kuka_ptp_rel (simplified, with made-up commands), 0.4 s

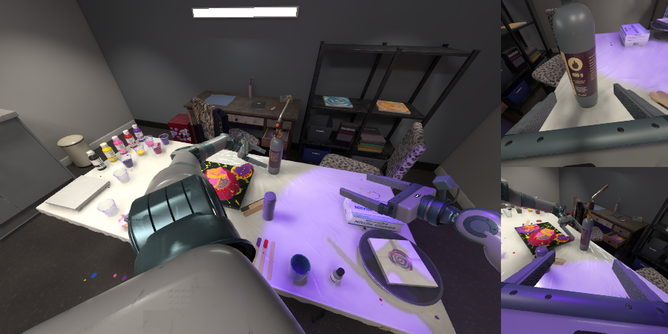R joints 70 14 -76 91 -84 35 -29, 599 243 319, 0 92 -39, 100 0 1, 128. L joints 6 65 -6 46 137 -63 84, 554 741 106, 77 -43 -47, -49 -87 0, 128. Torso joints 745. Camera 95 78 738, 36 66 -66, 88 -48 0

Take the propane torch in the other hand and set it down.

R: PTP_REL {A1 0.05, A2 0.03, A3 -0.07, A4 0.16, A5 -0.16, A6 -0.08, A7 0.22}
L: PTP_REL {A1 9.05, A2 -4.71, A3 -4.44, A4 -4.01, A5 -5.42, A6 1.11, A7 0.53}
